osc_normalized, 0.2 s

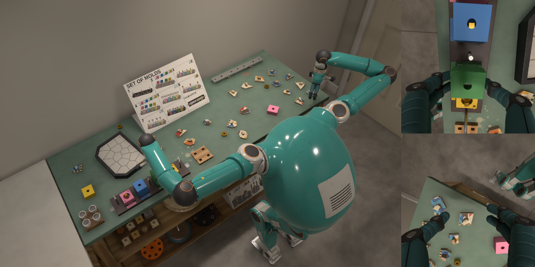R 287 -390 109, 0 -1 -100, -51 86 0, 67, tips 0 -43 145, 12 42 147, -12 42 147. L 370 546 79, -1 0 -100, 100 0 -1, 50, tips 0 33 145, 12 -34 147, -12 -34 147. Base. Camera -495 777 1354, 56 -32 -76, -56 -82 -7

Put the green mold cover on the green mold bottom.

[0.000, 0.000, 0.000, 0.000, 0.000, 0.000, -0.08, 0.000, 0.000, 0.000, 0.000, 0.000, 0.000, 0.000, 0.000, 0.000, 0.002, 0.001, -0.023, 0.007, 0.006, 0.000, 0.44, 0.000, 0.000, 0.000, 0.000, 0.000, 0.000, 0.000, 0.000, 0.000, 0.000, 0.000, 0.000]
